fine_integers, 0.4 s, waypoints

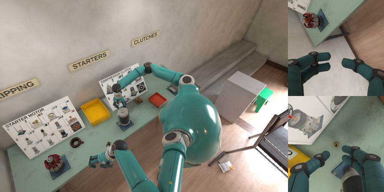R 550 -90 75, -1 0 -100, -97 -24 1, 25, tips 0 -22 146, 12 20 147, -12 20 147. L 425 432 242, 54 27 -79, -76 -25 -60, 20, tips 0 19 130, 12 -18 131, -12 -18 131. Base. Camera 100 606 1087, 22 -65 -73, -95 -32 0
55021,-9038,7499,24649,-19355,-79,2508,0,-2176,14573,1151,2043,14684,-1151,2041,14697,42545,43181,24245,-20792,14521,-4098,2023,0,1942,12971,1151,-1787,13091,-1152,-1796,13076,0,0,0

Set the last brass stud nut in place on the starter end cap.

55100,-8999,1527,24612,-19498,-2,2494,0,-2186,14571,1152,2052,14679,-1152,2014,14709,42526,43169,24245,-20791,14521,-4099,2026,0,1934,12973,1152,-1853,13078,-1152,-1762,13062,-14,-16,0
